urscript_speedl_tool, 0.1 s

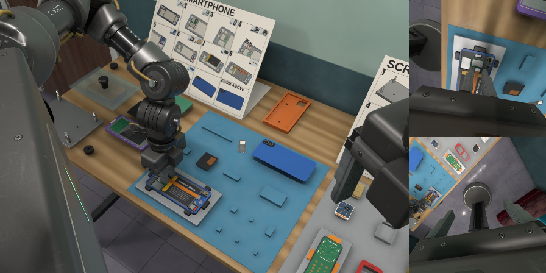R 160 305 159, 0 100 0, 43 0 -90, 110. L -101 750 575, 0 100 0, 58 -1 81, 17. Base. Camera 787, -1 73 69, 100 1 0

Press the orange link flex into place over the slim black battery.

speedl(in_tool([0.000, 0.000, 0.000, 0.00, 0.00, 0.00]), a=5) # right
rq_move(0) # right
speedl(in_tool([-0.002, -0.003, 0.001, 0.00, 0.00, 0.00]), a=5) # left
rq_move(209) # left
set_base([0.000, 0.000, 0.00])
